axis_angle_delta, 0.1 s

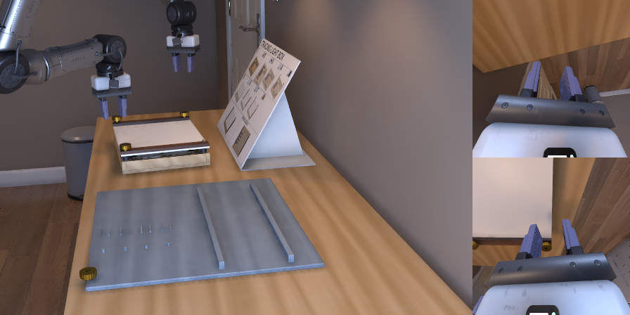R 95 29 108, 0 0 -100, -96 -28 0, 38. L 318 376 159, 0 0 -100, -90 43 0, 36. Base. Camera 167 -1682 521, 14 94 -31, 99 -16 -3

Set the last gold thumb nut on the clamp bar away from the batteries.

right position: -0.2 -5.6 0.0; rotation: -0.04 -0.04 -1.00 8.0
left position: 0.0 -0.1 0.0; rotation: 0.00 0.00 1.00 28.1
base: 0.0 0.0 0.0
